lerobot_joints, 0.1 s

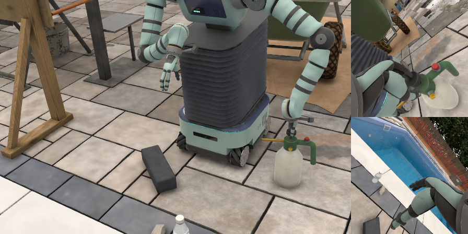R joints 53 13 -45 123 48 -144 112, 483 0 589, 0 0 -100, 100 0 0, 81, tips 13 -10 103, 18 89 104, 3 90 105. L joints 22 69 -58 85 -112 68 10, 198 428 305, -1 0 -100, 95 32 -1, 36, tips 12 -15 104, 18 -63 105, 4 -63 105. Torso joints 20. Camera 1675 828 1301, -70 -49 -52, -53 85 -8
{"right_j1.pos": 53.0, "right_j2.pos": 12.7, "right_j3.pos": -45.2, "right_j4.pos": 122.8, "right_j5.pos": 48.0, "right_j6.pos": -143.7, "right_j7.pos": 112.4, "right_grip.pos": 100, "right_thumb_x.pos": 12.6, "right_thumb_y.pos": -10.4, "right_thumb_z.pos": 103.3, "right_index_x.pos": 17.8, "right_index_y.pos": 89.0, "right_index_z.pos": 104.3, "right_middle_x.pos": 3.4, "right_middle_y.pos": 89.7, "right_middle_z.pos": 105.3, "left_j1.pos": 22.2, "left_j2.pos": 69.0, "left_j3.pos": -58.4, "left_j4.pos": 85.3, "left_j5.pos": -112.3, "left_j6.pos": 67.7, "left_j7.pos": 10.4, "left_grip.pos": 44, "left_thumb_x.pos": 12.3, "left_thumb_y.pos": -14.9, "left_thumb_z.pos": 104.2, "left_index_x.pos": 17.8, "left_index_y.pos": -62.9, "left_index_z.pos": 104.6, "left_middle_x.pos": 3.7, "left_middle_y.pos": -63.3, "left_middle_z.pos": 104.5, "t1.pos": 19.7}

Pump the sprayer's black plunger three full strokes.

{"right_j1.pos": 53.1, "right_j2.pos": 12.5, "right_j3.pos": -45.2, "right_j4.pos": 122.7, "right_j5.pos": 48.1, "right_j6.pos": -144.0, "right_j7.pos": 112.4, "right_grip.pos": 100, "right_thumb_x.pos": 12.6, "right_thumb_y.pos": -10.3, "right_thumb_z.pos": 103.3, "right_index_x.pos": 17.8, "right_index_y.pos": 89.0, "right_index_z.pos": 104.3, "right_middle_x.pos": 3.4, "right_middle_y.pos": 89.6, "right_middle_z.pos": 105.3, "left_j1.pos": 23.2, "left_j2.pos": 65.5, "left_j3.pos": -59.0, "left_j4.pos": 80.0, "left_j5.pos": -112.4, "left_j6.pos": 66.8, "left_j7.pos": 8.4, "left_grip.pos": 45, "left_thumb_x.pos": 12.1, "left_thumb_y.pos": -15.4, "left_thumb_z.pos": 104.4, "left_index_x.pos": 17.8, "left_index_y.pos": -63.9, "left_index_z.pos": 105.6, "left_middle_x.pos": 3.6, "left_middle_y.pos": -64.1, "left_middle_z.pos": 105.1, "t1.pos": 19.2}
